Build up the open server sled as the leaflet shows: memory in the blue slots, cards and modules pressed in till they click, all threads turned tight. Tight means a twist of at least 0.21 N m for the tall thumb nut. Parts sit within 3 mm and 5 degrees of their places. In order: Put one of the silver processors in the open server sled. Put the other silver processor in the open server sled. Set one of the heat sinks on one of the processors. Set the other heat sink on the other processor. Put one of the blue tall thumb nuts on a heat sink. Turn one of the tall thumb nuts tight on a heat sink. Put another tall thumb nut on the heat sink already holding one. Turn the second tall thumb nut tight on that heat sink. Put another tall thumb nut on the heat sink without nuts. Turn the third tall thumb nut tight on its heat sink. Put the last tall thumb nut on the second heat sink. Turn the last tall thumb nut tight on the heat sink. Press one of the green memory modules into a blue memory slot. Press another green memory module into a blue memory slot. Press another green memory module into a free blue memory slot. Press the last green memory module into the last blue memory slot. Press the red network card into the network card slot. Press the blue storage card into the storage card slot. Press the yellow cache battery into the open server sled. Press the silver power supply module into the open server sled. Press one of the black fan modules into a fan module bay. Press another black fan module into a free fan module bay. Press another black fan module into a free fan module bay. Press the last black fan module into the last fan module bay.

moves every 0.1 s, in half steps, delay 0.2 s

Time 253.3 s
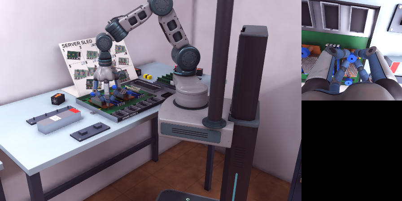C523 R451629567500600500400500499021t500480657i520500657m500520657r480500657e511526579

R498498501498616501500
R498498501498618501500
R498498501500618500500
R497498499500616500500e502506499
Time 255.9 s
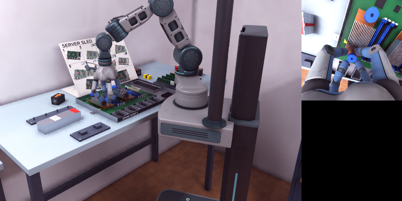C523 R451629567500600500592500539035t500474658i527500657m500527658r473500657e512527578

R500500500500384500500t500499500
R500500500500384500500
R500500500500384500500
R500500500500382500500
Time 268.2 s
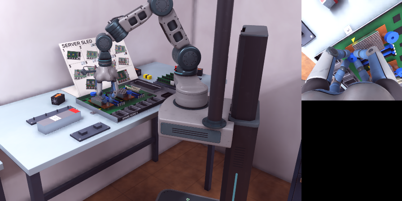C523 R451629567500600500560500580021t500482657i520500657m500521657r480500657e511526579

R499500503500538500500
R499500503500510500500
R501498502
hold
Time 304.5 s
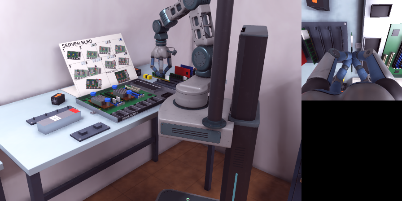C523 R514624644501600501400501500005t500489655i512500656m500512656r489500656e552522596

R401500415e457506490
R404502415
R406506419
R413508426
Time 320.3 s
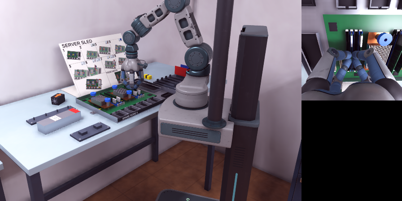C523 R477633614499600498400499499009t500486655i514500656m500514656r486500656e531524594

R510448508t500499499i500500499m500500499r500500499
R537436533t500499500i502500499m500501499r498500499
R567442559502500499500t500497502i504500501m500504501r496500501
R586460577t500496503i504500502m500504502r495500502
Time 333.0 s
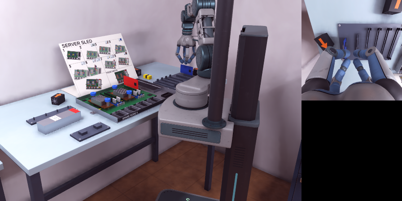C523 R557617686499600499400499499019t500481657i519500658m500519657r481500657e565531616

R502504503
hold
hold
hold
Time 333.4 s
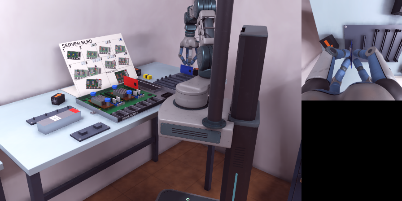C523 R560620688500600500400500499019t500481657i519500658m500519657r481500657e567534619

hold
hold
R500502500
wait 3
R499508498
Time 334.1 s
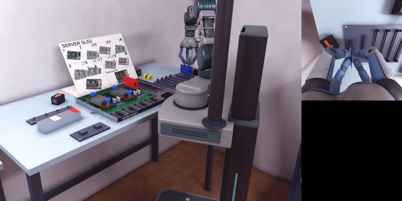C523 R560620688500600500400500499019t500481657i519500658m500519657r481500657e567534619

R500516500
R500520500
R503518501
R502512499
R500506500
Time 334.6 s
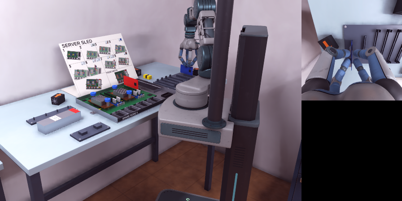C523 R560623688500600500400500499019t500481657i519500658m500519657r481500657e567535620

hold
hold
Rt500504500i495500500m500495500r504500500
hold
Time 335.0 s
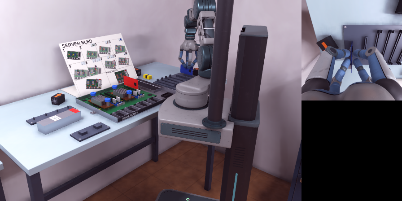C523 R561625688500600500400500499019t500481657i519500658m500519657r481500657e567535620

Rt500504500i495500500m500495500r504500500
Rt500504500i495500500m500495500r504500500
Rt500504500i495500500m500495500r504500500
Rt500504500i494500500m500495500r504500500
Rt500503499i494500497m500494497r505500498
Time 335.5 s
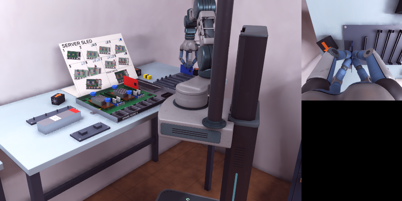C523 R561625688500600500400500499010t500485657i514500658m500514658r485500657e567535620

Rt500509494i483500490m500484490r516500491
Rt500516489i474500481m500474481r525500482
Rt500517489i472500480m500472480r527500481
hold
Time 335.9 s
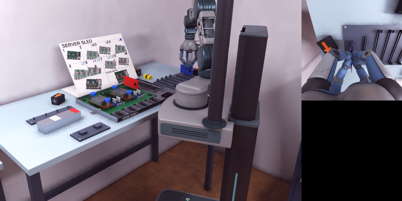C523 R561625688500600500400500499004t500488656i511500658m500511657r488500657e567535620

hold
R494478495
R484458487
R454456468502500499500
R426470449
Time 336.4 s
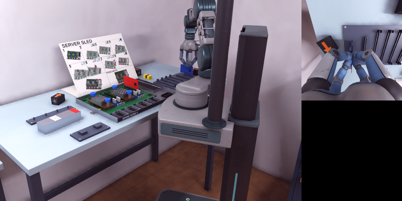C523 R560623688500600500400500499002t500489655i510500657m500510657r489500656e567535620

R411484437
R412492434
R412496434
R410498435499500498500e475486466
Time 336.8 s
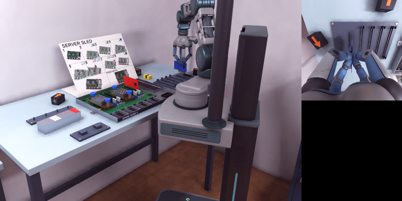C523 R547617679500600501400500499002t500489655i510500657m500510657r489500656e562528611

R408498436
R410498435
R409500434
R410500435
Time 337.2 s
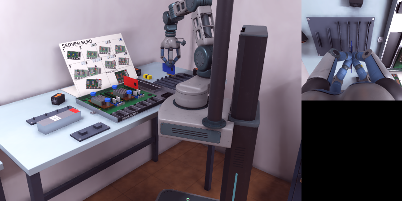C523 R529616665502600501400502499002t500489655i510500657m500510657r489500656e556525604

R411500437
R410500435500500500500
R410502435
R412502434
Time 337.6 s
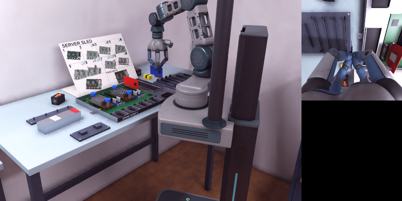C523 R510616652501600501400501499002t500489655i510500657m500510657r489500656e549523599

R413504436
R418508440t500514491i473500480
R438516455
R462520473
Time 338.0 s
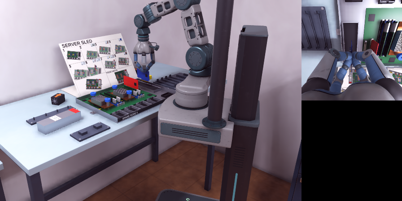C523 R491617639502600502400502499002t500489655i510500657m500510657r489500656e541522596

R483516490e491510504
R495506496
hold
R500498500
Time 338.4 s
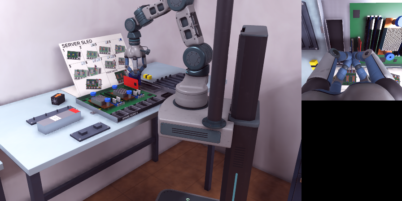C523 R481620632502600501400502499002t500489655i510500657m500510657r489500656e535523596

hold
hold
R501502502498500504500
R499504503497500507500
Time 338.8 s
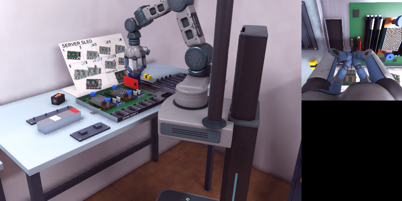C523 R481620632502600501400502499002t500489655i510500657m500510657r489500656e535524597

R501508502
R500510500
R499512498
R500512500
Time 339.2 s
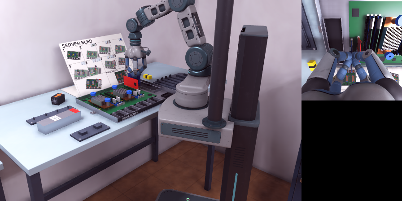C523 R482621632499600500400499499002t500489655i510500657m500510657r489500656e536524597

R500510500
R500508500
Rt500514492
hold
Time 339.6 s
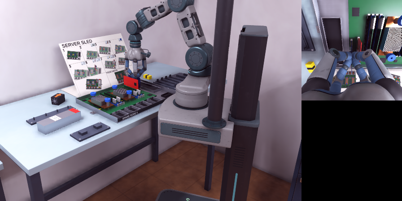C523 R481624632499600500400499499002t500489655i510500657m500510657r489500656e536524598

hold
R500508500t500522486i462500468m500462468r536500471
R500512500t500526482i457500460m500457460r541500463
R500518500t500526481i457500459m500457459r541500462
R500522500
R500524500t500527479i458500460m500458460r541500462
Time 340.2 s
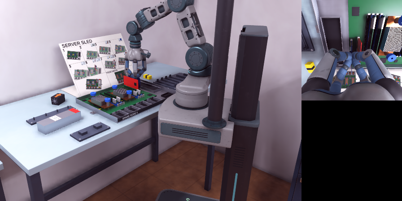C523 R481624632498600500400498499000t500490655i509500656m500509656r490500656e535524598

R498528501
hold
R498528501
hold
hold
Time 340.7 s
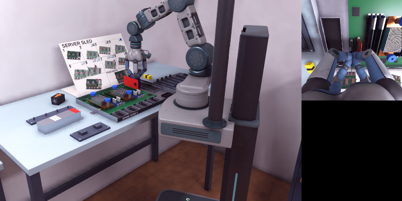C523 R482625632498600501400498499000t500490654i509500656m500509656r490500655e535524598

R498514501
R498504501t500521486i466500473m500466473r533500474
R498502501t500508496i487500493m500487493r512500493
R497502499t500499500i501500500m500501500r499500500
R494502499t500497500i503500500m500503500r497500500
R493504497t500496499i504500499m500504499r496500499
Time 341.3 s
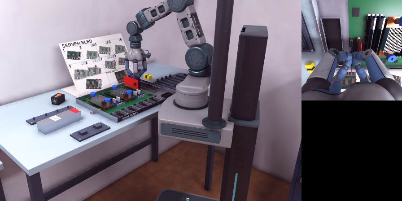C523 R482624632498600500400498499001t500490655i510500656m500510656r490500656e536524598

Rt500481501i520500500m500520500r481500500
R494502495t500469501i528500500m500531499r470500500
Rt500471502i525500501m500525501r470500501
R492500491t500489501i525500502m500524502r486500501
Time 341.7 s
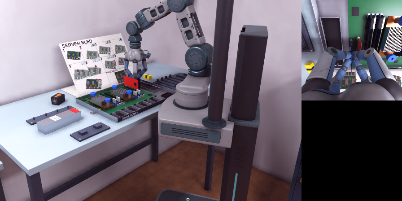C523 R481625632499600500400499499015t500482655i516500656m500516656r484500655e535524598

Rt500502501i524500504m500523504r499500501
R485502486i525500505m500524505
R483502485i527500505m500525505
R480502482500496500500i529500506m500527506
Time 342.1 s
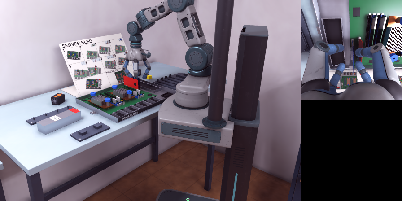C523 R482624633499600500400499501050t500459657i527500652m500528653r459500657e535524598

Ri531500506m500529506
R479502480i533500506m500531506
R478502479i535500506m500533506
R477502477i538500506m500535506
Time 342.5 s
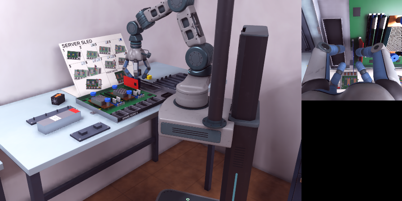C523 R482624633499600500400499501049t500462657i528500653m500529653r462500657e535524598

Ri540500506m500536506
R473504475i542500506m500538506
Ri544500506m500539506
R472504473i545500505m500540505
Ri547500504m500542504
R471502471i548500504m500543504
R472482473i549500503m500543503
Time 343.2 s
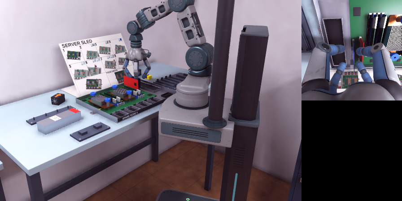C523 R483624633499600501400499502051t500462657i530500655m500532656r462500657e535524598

R476462482i527500505m500523504
R484452516t500504499i503500501m500500499r506500499
R503456554t500508497i488500496m500486495r513500496
R538480605497498499500t500515495i465500489m500466489r522500492
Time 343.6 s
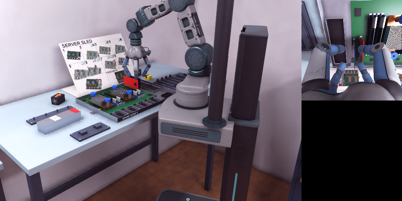C523 R481619633499600501400499499065t500462657i546500659m500545660r462500657e536523597

R552490622t500498501i497500499m500497499r497500501
R548496617m500508503
R544504615502498499500e499532559
R542520614i506500502r494500502
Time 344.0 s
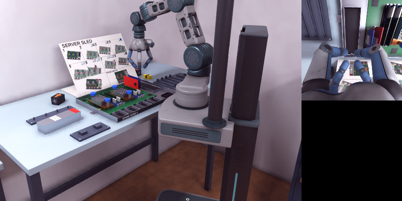C523 R488615653500600499400499498038t500469655i526500654m500526654r473500654e536525603

R539534607
R530554586503498501500m500501500
R521572563
R511570534
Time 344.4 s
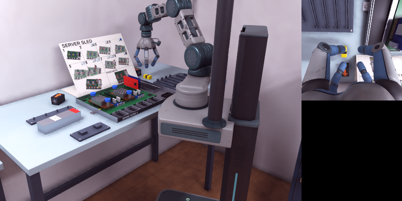C523 R497620676500600499400500497053t500464657i536500657m500536658r464500657e535532617

R502556513502500499500
R498530501
R499510498
hold
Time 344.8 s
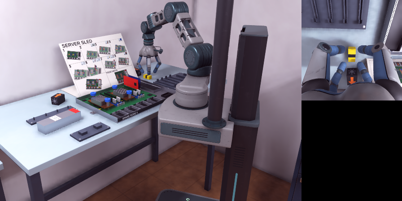C523 R499633682500600500400500496054t500464657i536500658m500536658r464500657e533539625

hold
hold
R500512500
R500522500500502500500
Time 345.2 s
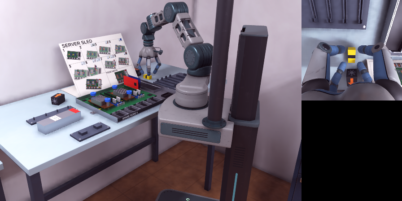C523 R499633682500600500400500496054t500464657i536500658m500536658r464500657e533540625

R500526500
R500518500500502500500
R500512500
hold
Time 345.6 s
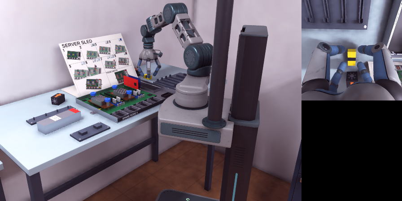C523 R499637682500600500400500497054t500464657i536500658m500536658r464500657e532541626

R500504500
Rt500504500i495500500m500495500r505500500
hold
Rt500504500i495500500m500495500r505500500
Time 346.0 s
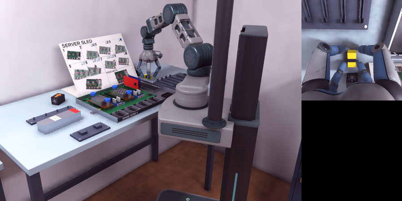C523 R499638682500600500400500498053t500464657i536500658m500536658r464500657e532541626

Rt500504500i495500500m500495500r505500500
Rt500504500i495500500m500495500r505500500
Rt500504500i495500500m500495500r505500500
Rt500504500i495500500m500499500r501500500
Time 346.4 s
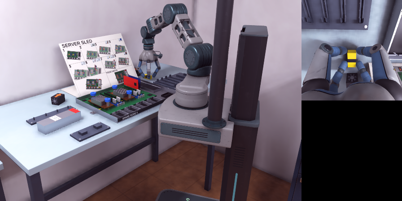C523 R499638682500600500400500498042t500469657i530500658m500530658r470500657e532542626

Rt500499500i499500499m500498499r501500499
Rt500504499i492500497m500491497r509500497
Rt500508496i486500493m500484493r516500493
Rt500512494i481500491m500480491r520500491
Rt500511495i482500492
Ri483500493m500482492
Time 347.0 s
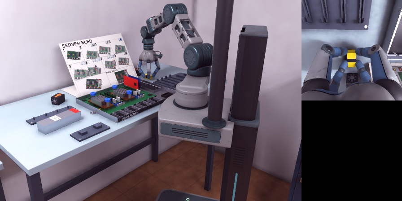C523 R499638682500600500400500498036t500472657i526500657m500527657r472500657e532542626

Rr518500492
hold
hold
R501476494500506500500
R504454485500512500500
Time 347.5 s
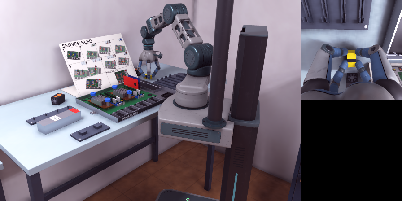C523 R499638682500600500400500498035t500473656i525500657m500526657r473500657e532542626

R511442463501524502500e526464463
R518446442500538500500e536458446
R526456424500548500500
R526470414500552500500
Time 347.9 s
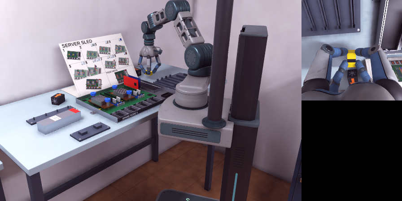C523 R501630677500600501401500510035t500473656i525500657m500526657r473500657e535537622

R527482409498554501500
R527490409497554499500
R527496409497556499500
R527498409497556499500
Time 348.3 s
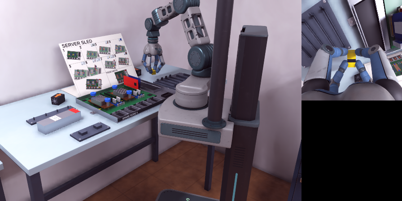C523 R506624660500600501411499546035t500473656i525500657m500526657r473500657e543527608

R529500408498556501500
R529500408498554501500
R529502408497554499500
R527504409497556499500
